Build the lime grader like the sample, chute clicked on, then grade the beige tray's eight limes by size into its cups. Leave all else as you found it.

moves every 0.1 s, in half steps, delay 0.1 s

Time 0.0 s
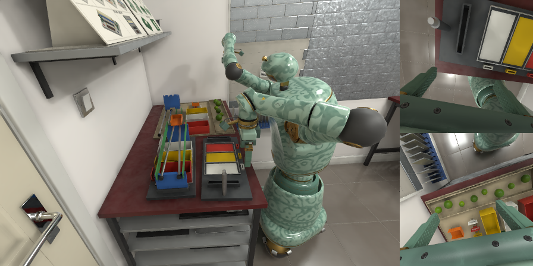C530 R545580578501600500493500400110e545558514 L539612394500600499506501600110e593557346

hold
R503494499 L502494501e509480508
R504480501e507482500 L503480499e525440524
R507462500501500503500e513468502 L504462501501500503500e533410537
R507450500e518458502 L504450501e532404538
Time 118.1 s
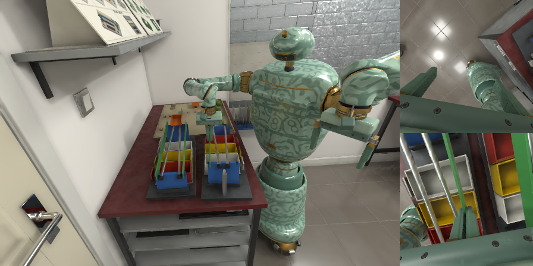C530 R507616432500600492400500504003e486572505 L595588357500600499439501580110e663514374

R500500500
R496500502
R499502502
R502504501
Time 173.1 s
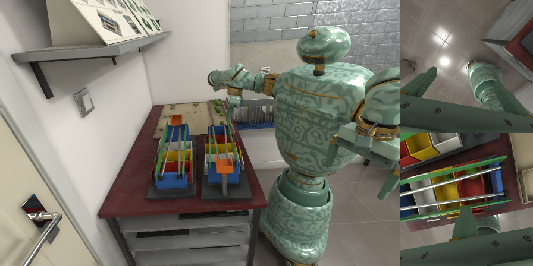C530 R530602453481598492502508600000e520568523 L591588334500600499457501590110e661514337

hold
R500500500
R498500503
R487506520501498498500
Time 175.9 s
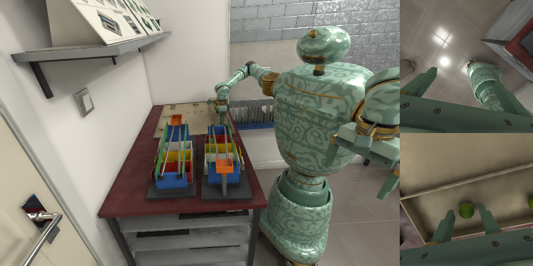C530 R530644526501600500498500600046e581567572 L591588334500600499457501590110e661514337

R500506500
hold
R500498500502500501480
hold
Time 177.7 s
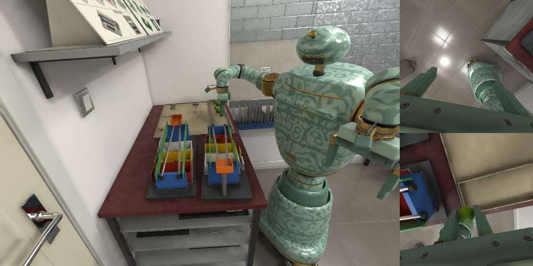C530 R527613493500600497499503600029e552571562 L591588334500600499457501590110e661514337

R490478375494502501500
R490478375494502501500
R490478375493502500500
R489478377
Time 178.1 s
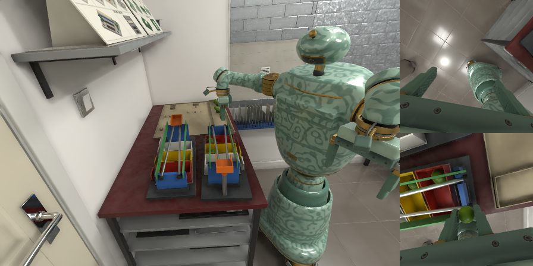C530 R525609469500600494500506600029e528573539 L591588334500600499457501590110e661514337

R489478377494502501500
R489478377493502500500
R491478378
R490478375494500501500
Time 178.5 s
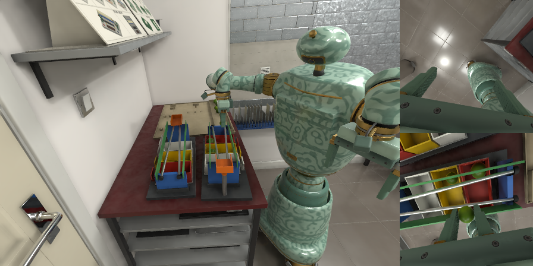C530 R523604442501600491501509600029e516571512 L591588334500600499457501590110e661514337

R490478375493502503500
R488480378493502500500
R489478377493502500500
R487478376
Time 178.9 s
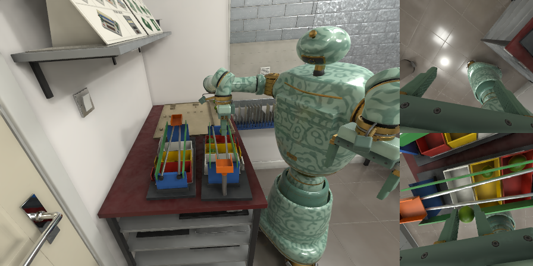C530 R521600415501599488502512599029e515567487 L591588334500600499457501590110e661514337

R488482378493502503500
R490492387
R489522416494500501500
R493552447
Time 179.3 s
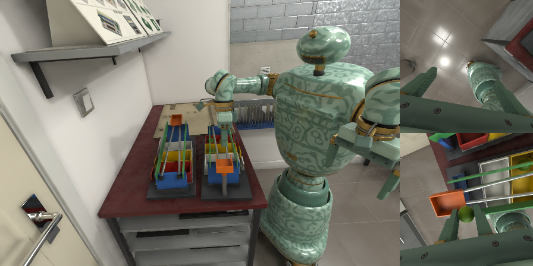C530 R519599387501599485503515599029e520565466 L591588334500600499457501590110e661514337

R492560476
R494552494
R499530502
hold
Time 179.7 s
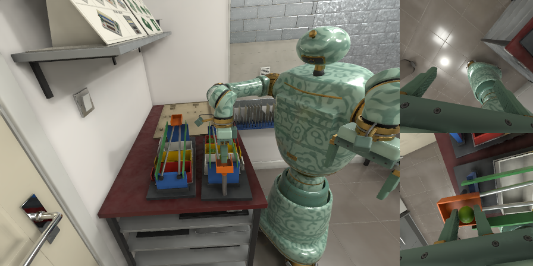C530 R518610384500599484503516599029e521571464 L591588334500600499457501590110e661514337

hold
hold
R500500507499500502540
R500500517499500502540
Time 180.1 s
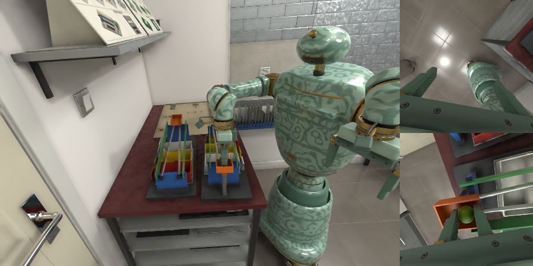C530 R518610385500599483503517599040e520572465 L591588334500600499457501590110e661514337

R501498530500500500535
R501498537
R501500542
R501498544e488512540
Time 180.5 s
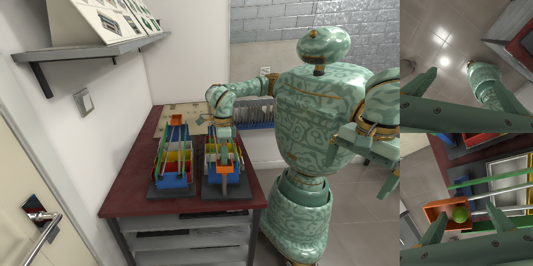C530 R518610392499599483503517598075e518573472 L591588334500600499457501590110e661514337

R503494546
R501488544
R504466548
R507450553502500501500
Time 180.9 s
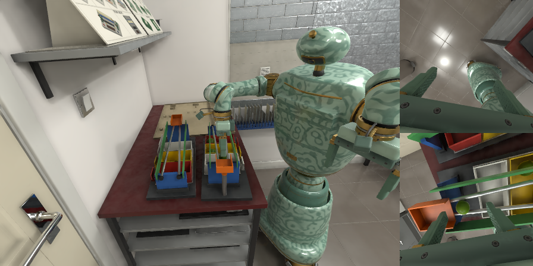C530 R518606402499599483503517598075e515572481 L591588334500600499457501590110e661514337

R529462546507502512500
R549480531512502525500
R550490519514500526500
R539494514511500519500
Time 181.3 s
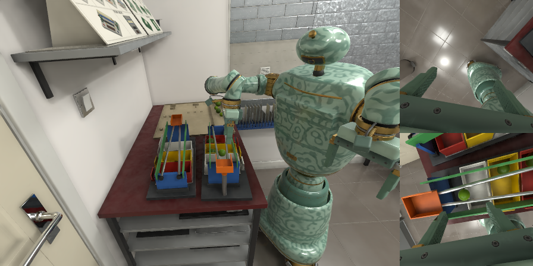C530 R527600410485598489502511599075e516564483 L591588334500600499457501590110e661514337

R519496508
R508498503502500501500
hold
hold
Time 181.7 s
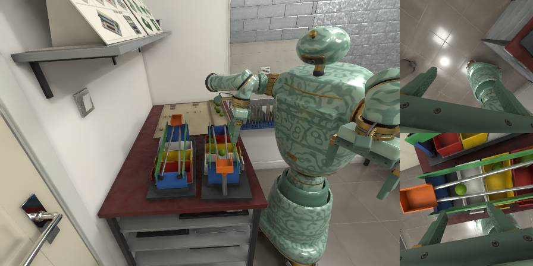C530 R529600411481598492502509600075e516562482 L591588334500600499457501590110e661514337

hold
hold
hold
hold
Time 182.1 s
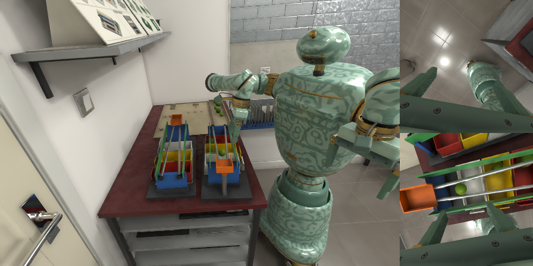C530 R529600411481598492501509600075e516562482 L591588334500600499457501590110e661514337

hold
hold
hold
hold
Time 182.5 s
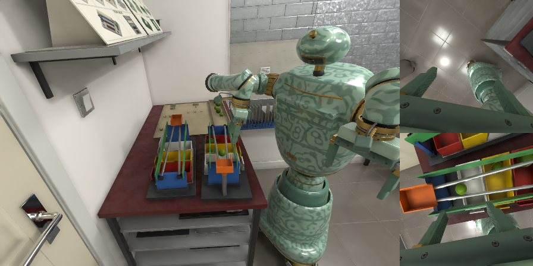C530 R529600411481598492501509600075e516562482 L591588334500600499457501590110e661514337

hold
hold
hold
hold
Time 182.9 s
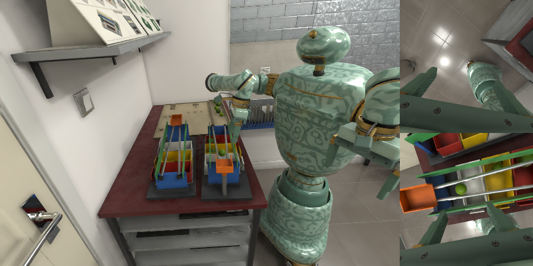C530 R529600411481598492501509600075e516562482 L591588334500600499457501590110e661514337

hold
hold
hold
hold
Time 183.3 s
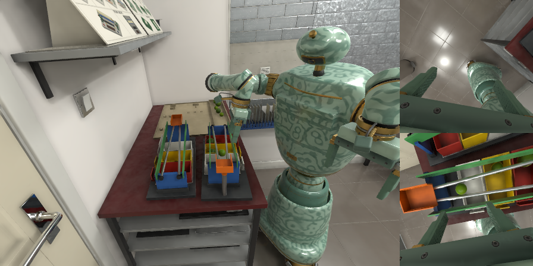C530 R529600411481598492501509600075e516562482 L591588334500600499457501590110e661514337

hold
hold
hold
hold
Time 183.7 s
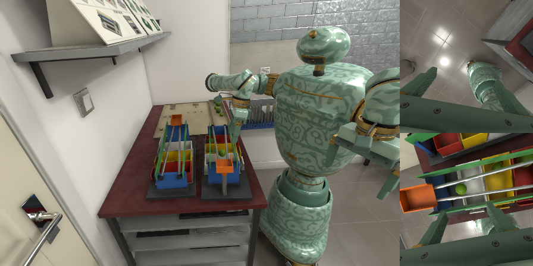C530 R529600411481598492501509600075e516562482 L591588334500600499457501590110e661514337

hold
hold
hold
hold
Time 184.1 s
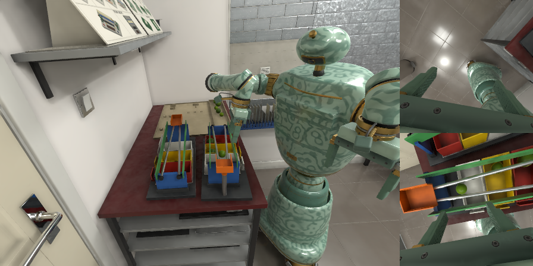C530 R529600411481598492501509600075e516562482 L591588334500600499457501590110e661514337

hold
hold
hold
R493504529
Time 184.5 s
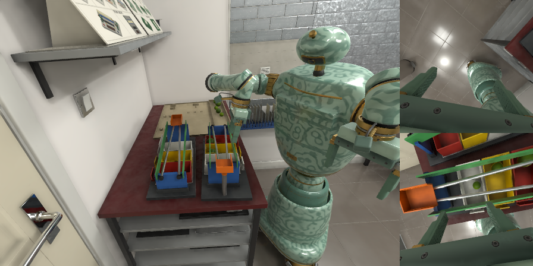C530 R529600412481598492501509600075e516562482 L591588334500600499457501590110e661514337

R483508561501500498479
R473512593502500497500
R467516613502498497500
R468520623503498495500
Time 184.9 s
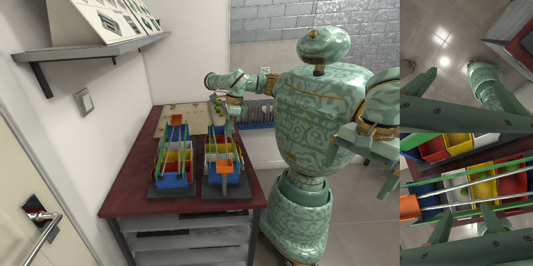C530 R524603429483598492501508600054e515565502 L591588334500600499457501590110e661514337

R469520629503500495500
R472518628503500495500
R475520630503500495500
R479520631503498495500
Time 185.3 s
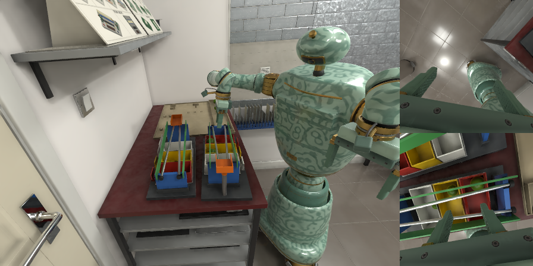C530 R516608461487599494501506600054e524569532 L591588334500600500457500590110e661514337

R484520631503498495500
R488518632503500495500
R493518633503500495500
R496520630503498495500
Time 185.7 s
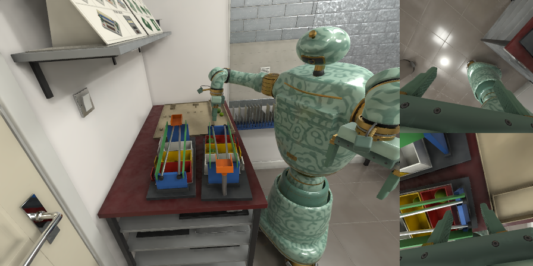C530 R514612487490599495500505600054e544571556 L591588334500600499457501590110e661514337

R501520631505498496500
R505520631505500496500
R510520632503500495500
R513520632
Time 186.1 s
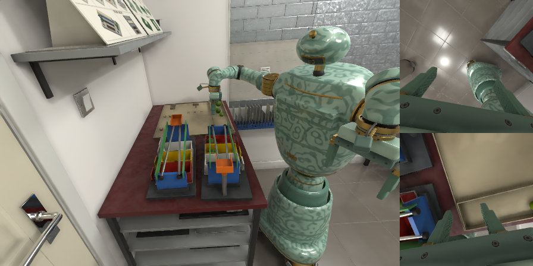C530 R515616515494600497499503600054e568570569 L591588334500600499457501590110e661514337

R516518629502498497500e594494522
R521518630503498495500
R524520629503500495500
R528520630505500496500
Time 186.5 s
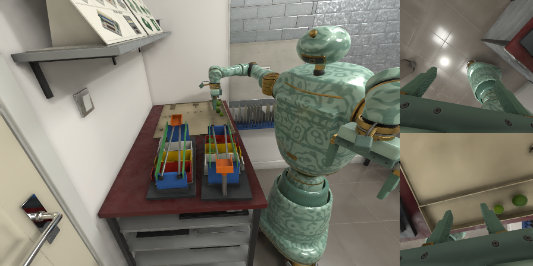C530 R520621548497600498498502600054e588568573 L591588334500600499457501590110e661514337

R530520627505500496500e556488499
R530528617503500495500e544496499
R525536602e530502499
R517544564e514508500
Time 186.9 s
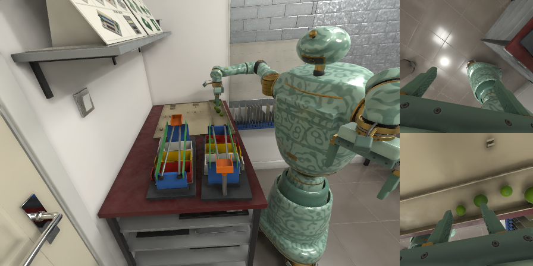C530 R526627569500600499498501600054e598567573 L591588334500600499457501590110e661514337

R507548529503498499500e502512501
R500530507e497510501
R499510502
hold
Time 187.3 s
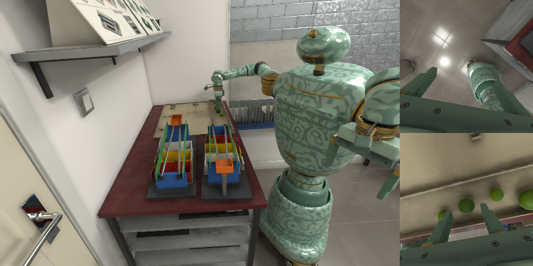C530 R527633573500600500497500600054e599569573 L591588334500600499457501590110e661514337

hold
R500520500
R500540500
R500546500
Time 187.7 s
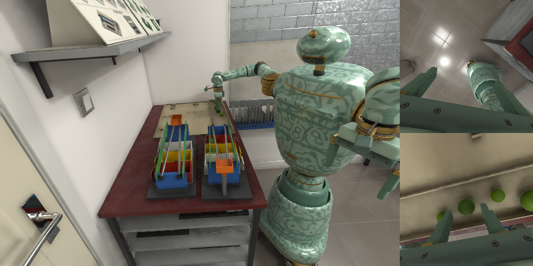C530 R527638573500600500497500600054e598570573 L591588334500600499457501590110e661514337

R502538501
R503520499
R501506498
hold
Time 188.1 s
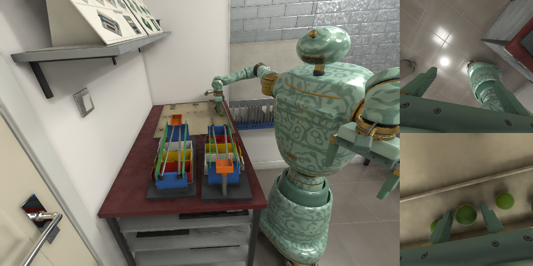C530 R527643573500600500497500600054e598571573 L591588334500600499457501590110e661514337

R500498500500500500480
hold
hold
hold
hold
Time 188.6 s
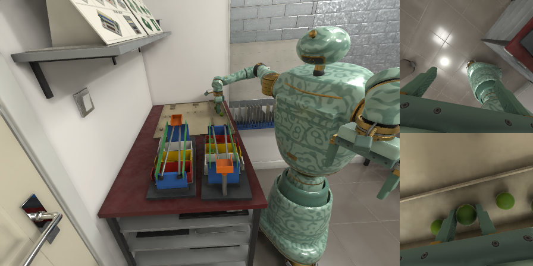C530 R527643573500600500497500600037e597571573 L591588334500600499457501590110e661514337

R500500500
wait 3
R500470500500500500497e503496499
R500440493e506486499
R500426464498502499500e506480499
R499428430e496482499
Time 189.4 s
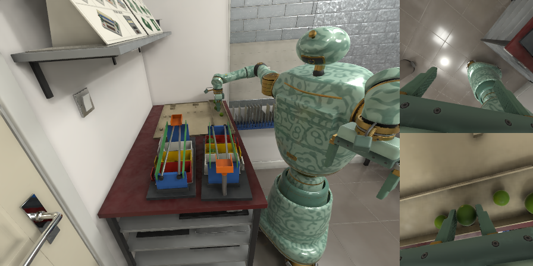C530 R527633570500600500498500600036e599569573 L591588334500600499457501590110e661514337

R494448397497502501500e487494501
R493468377496500499500e470502501
R494474370496500499500e456506501
R496476367496502499500e442512500
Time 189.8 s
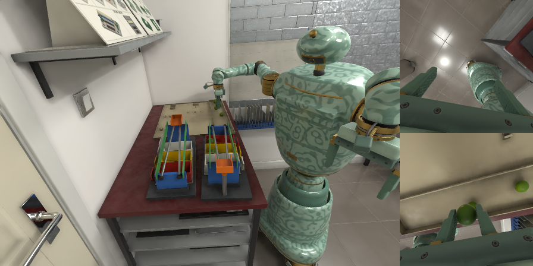C530 R525624545500600498498502600036e593568573 L591588334500600499457501590110e661514337

R496476367496502499500e427512497
R494474366494500498500e409510489
R493474367494500498500e395510480
R493476367496502499500
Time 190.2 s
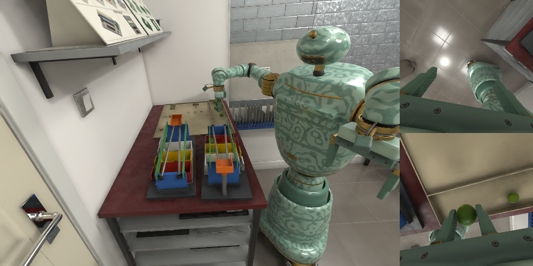C530 R524618516500600496499504600036e574571571 L591588334500600499457501590110e661514337

R494474366494502501500
R496474367
R496476367496500499500e375496425
R493476367494502498500e385490413
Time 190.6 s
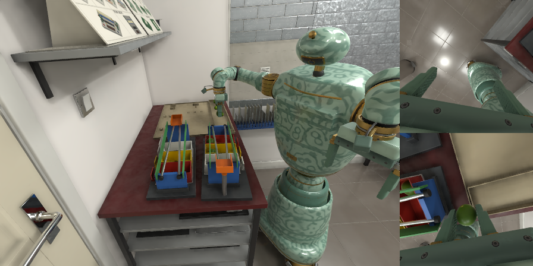C530 R523614491500600494500506600036e546571558 L591588334500600499457501590110e661514337

R493474367
R494474366494500501500
R495474364494500501500
R496474367494502501500
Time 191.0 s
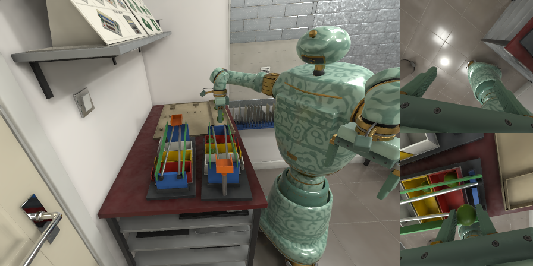C530 R521608462500600491501509600036e525569534 L591588334500600499457501590110e661514337

R494474366494502501500
R494474366
R494474366494502501500
R496476367493502500500
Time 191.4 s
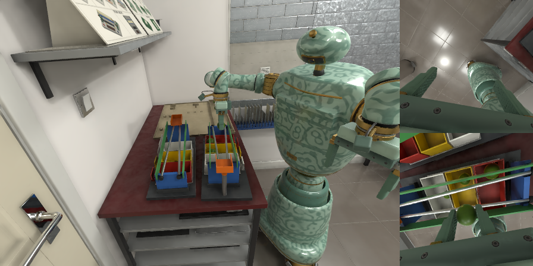C530 R520603432500599489502511599036e515566505 L591588334500600499457501590110e661514337

R495476369
R493474367494500501500
R494476366
R494484373494502501500
